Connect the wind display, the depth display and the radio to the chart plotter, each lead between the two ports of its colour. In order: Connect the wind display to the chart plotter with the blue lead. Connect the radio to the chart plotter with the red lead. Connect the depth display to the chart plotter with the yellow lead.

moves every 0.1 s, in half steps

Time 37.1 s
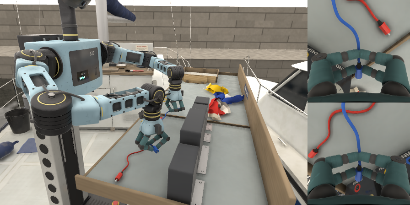C520 R498606412500600500585500553000t519496606i519505607m481512608r481488607e437549368 L526606499501600500458501591000t519504607i519495606m481489607r481512607e488546566

R526504570500420498500 L508504508502574500500
R526506568500422500500t500514486 L508506508502576500500
R526508568500422500500 L508508506500574500500
R528508567500430500500 L508510506500568498500
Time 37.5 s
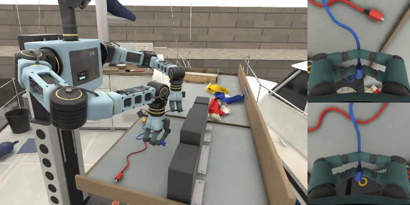C520 R503607424500600500551500586000t519496606i519505607m481512608r481488607e444548375 L528607500502600500502500600000t519505607i519495606m481489607r481512607e488545566

R529512565502440498500 L512512506500558498500
R538524549502458498500 L523524501502540498500
R546536530 L536536494
R543542511 L539540489
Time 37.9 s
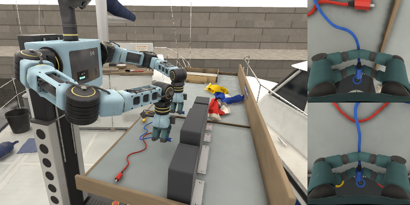C520 R509610432500600500527500596000t519496606i519505607m481512608r481488607e450549383 L531610501502600500527500596000t519505607i519495606m481489607r481512607e489546565

R537536500 L534536488
R523524495 L521524491
L509512496
R502504498
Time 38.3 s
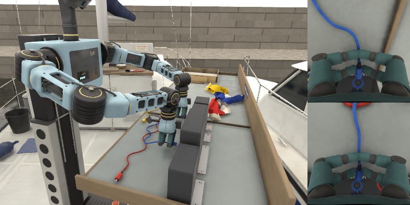C520 R514615432500600500525499597000t519496606i519505607m481512608r481488607e452551387 L536615499502600500528500596000t519505607i519495606m481489607r481512607e490548561

Lt500485485
hold
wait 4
R497498497
hold
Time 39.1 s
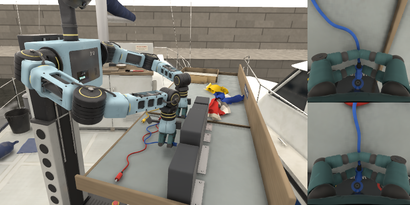C520 R514615432501600500525499597000t519496606i519505607m481512608r481488607e452551387 L536615499503600500528500596000t519505607i519495606m481489607r481512607e490548561

hold
hold
hold
R500500500498500500500 L500498498498500502500
R505500497 L505498495
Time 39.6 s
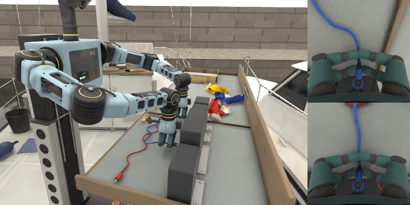C520 R514615431501600500526500597000t519496606i519505607m481512608r481488607e452551387 L536615499502600499528500596000t519505607i519495606m481489607r481512607e490549561

R513500495t500514487 L513498493499502504500
R522500491 L522498491
R528498489 L528498489
R532498488 L532498488500500500500
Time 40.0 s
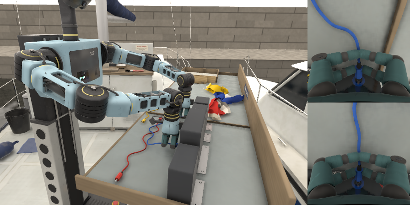C520 R518615430500600500525500597000t519496606i519505607m481512608r481488607e453551389 L539615498500600499529501596000t519505607i519495606m481489607r481512607e492549558

R530498489 L530498489
R527498492 L526498490
R522500491 L524500490
R519502494 L521502491
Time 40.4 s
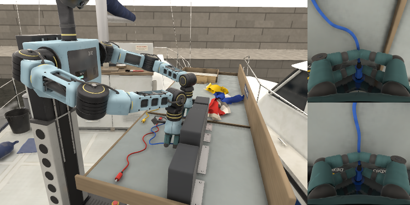C520 R520615430501600500525500597000t519496606i519505607m481512608r481488607e454550392 L542615497501600499528501596000t519505607i519495606m481489607r481512607e493549554

R515502494 L517502494
R513502495
R511500495 L513498495
R515500494 L515498494
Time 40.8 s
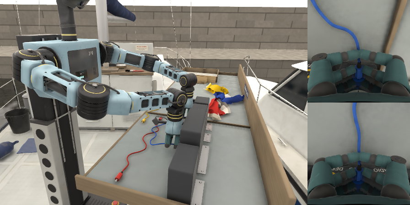C520 R521615429501600500526500597000t519496606i519505607m481512608r481488607e455550392 L542615497501600499528501596000t519505607i519495606m481489607r481512607e493549554

L517498492
hold
R517500494
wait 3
R509500496 L511500495i500520479m500523476r500477476
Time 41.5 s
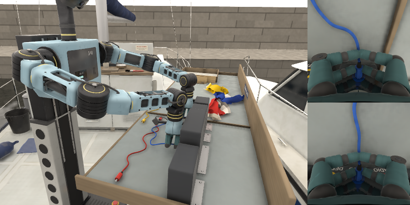C520 R521615429501600499526500597000t519496606i519505607m481512608r481488607e455551393 L542615497501600499528501596000t519505607i519495606m481489607r481512607e493549553

R503500497t500508492i500486485m500482483r500517484 L505500497t500492491i500514487m500517484r500482484
R500500498t500494500i500501497m500496495r500504496 L503500497t500505498i500498498m500504495r500495495
R500500498t500484503i500514502m500507501r500492501 L502500498t500515502i500485503m500492501r500507501
Rt500483504i500515502m500509502r500491502 Lt500515502i500483504m500490502r500508502
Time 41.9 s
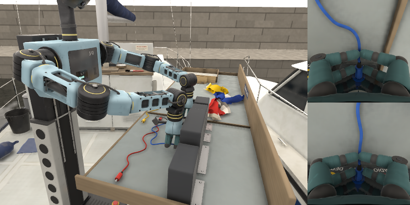C520 R521615429501600499526500597002t519490606i519508606m481514607r481486607e454551392 L543615497501600499528501596003t519511607i519492605m481487607r481514607e493549554

R496494499i500517503m500509502r500490502 L496494499t500512502i500483504m500490502r500508502
R480464503t500496501i500508502m500505501r500495502 L481464504t500504501i500492502m500495501r500505501
R462432503500504500500i500502500m500501500r500499500 L463432509500496500500i500498500m500499500r500502500
R447426494500520500500i500499500 L453424511500480500500t500499500i500501500
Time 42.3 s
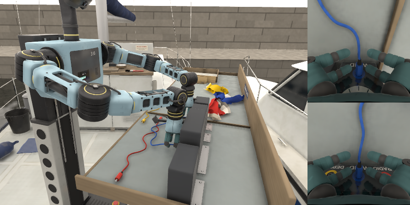C520 R520613429501600500526500597027t519478609i519522609m481522609r481478609e454549389 L542614497501600499528501596028t519522609i519478609m481478609r481521609e493548557

R437440484500540500500r500501500 L447438510500460500500r500499500
R428462471500560502500 L443458509500442502500i500501500
R422474463500574502500 L439474510500430502500
R418486455500580502500e447502432 L434484509500424502500
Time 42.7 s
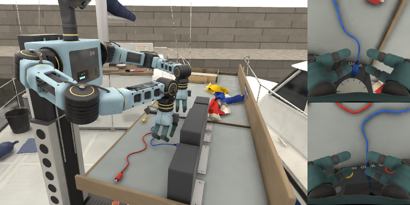C520 R510604426501600499549500587026t519479609i519521609m481521609r481479609e448548380 L533604499501600499504501600026t519521609i519479609m481479609r481521609e490546563

R417494449500584502500 L436494509500422502500
R419504443502584502500 L440502508500422502500
R422512438502584502500 L444512505500422502500e486500522
R426518435502584502500 L449516503500422502500e488504517
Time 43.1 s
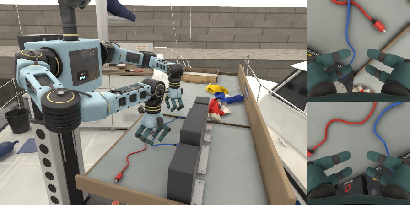C520 R498604419501600500581499558026t519479609i519521609m481521609r481479609e438549369 L524604500501600500464501593026t519521609i519479609m481479609r481521609e487546568

R427520435500584502500 L449520501498420502500e487506515
R429522434500584502500 L449520503498420502500e485512516
R429522434500584502500 L449520503498420502500e485512516
R433520440500582502500 L453520503500422500500e487508515
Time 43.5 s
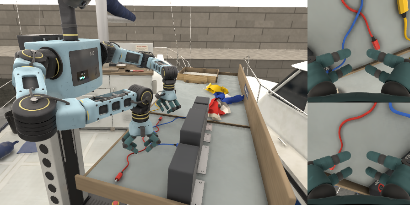C520 R488607410501600500597499523026t519479609i519521609m481521609r481479609e426550361 L518606501500600499433501574026t519521609i519479609m481479609r481521609e485547570

R436518445500580502500 L456518504500422502500
R442516452500572502500 L458518504500432502500
R447516459500558502500 L460516503500444502500
R451516464500538502500 L464514504500464500500
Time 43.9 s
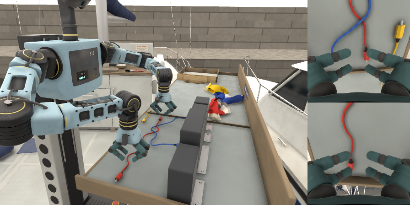C520 R478610401500600501598500478026t519479609i519521609m481521609r481479609e415550356 L510610501500600500408500539026t519521609i519479609m481479609r481521609e483548572

R455514467 L468512503500480500500
R468510477500510500500 L474508504
R480504486
L492502502
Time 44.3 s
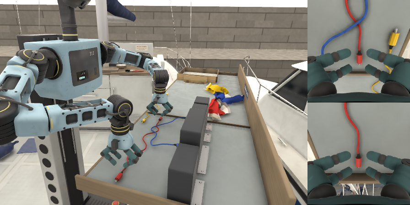C520 R473612397500600501595500470026t519479609i519521609m481521609r481479609e409548354 L507611502500600500405500531026t519521609i519479609m481479609r481521609e482549574

hold
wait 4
R498500502
hold
hold
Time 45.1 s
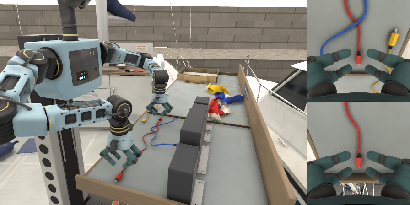C520 R472612396500600501595500469026t519479609i519521609m481521609r481479609e409548354 L506612502500600500405500531026t519521609i519479609m481479609r481521609e482549574

R498522502500498500500 L500522502
R498544502498496500500 L500544502500502498500
R498556500 L500558502
R500556500 L498558500
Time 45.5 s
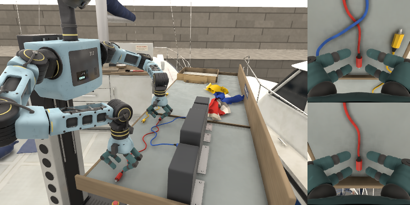C520 R472617397500600500596500470026t519479609i519521609m481521609r481479609e409550355 L507616502500600500405500531026t519521609i519479609m481479609r481521609e481551573

R498544500 L498546500
R498534500 L498534500
L498520502
R498510500
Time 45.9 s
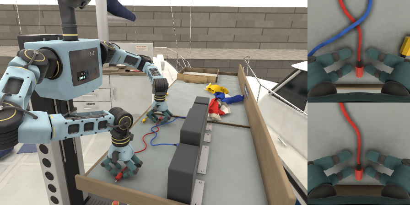C520 R472623397500600500596500471026t519479609i519521609m481521609r481479609e410552356 L507623502500600500405500532026t519521609i519479609m481479609r481521609e481553573

hold
hold
Rt500505500i500495500m500495500r500505500 Lt500495500i500505500m500505500r500495500
hold
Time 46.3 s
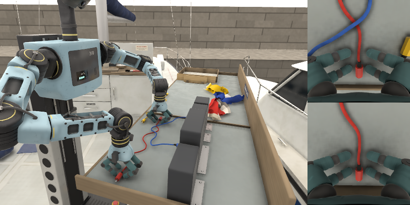C520 R472623397500600500596500471024t519480609i519520609m481520609r481480609e410552356 L506623502500600499405501532023t519520609i519480609m481480609r481520609e481553573

Rt500505500i500495500m500495500r500505500 Lt500495500i500505500m500505500
Rt500505500i500495500m500495500r500505500 L498502500t500495500i500505500m500505500r500496500
Rt500505500i500495500m500495500r500505500 Lt500496501i500505501m500504501r500496501
Rt500505501i500496501m500496501 Lt500496501m500504501r500496501
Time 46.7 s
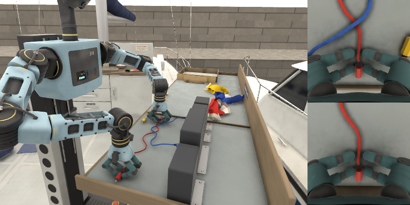C520 R472623397500600500596500471011t519487609i519514609m481514609r481486609e410553356 L507623502500600499405501532010t519513609i519486609m481486609r481515608e481553573

Rt500505500i500496500m500501500r500499500 Lt500495500i500505500m500499500r500501500
Rt500505500i500495500m500501500r500499500 Lt500495500i500505500m500499500
Rt500505500i500495500 Lt500495500i500505500
Rt500505500i500495500 Lt500495500i500505500
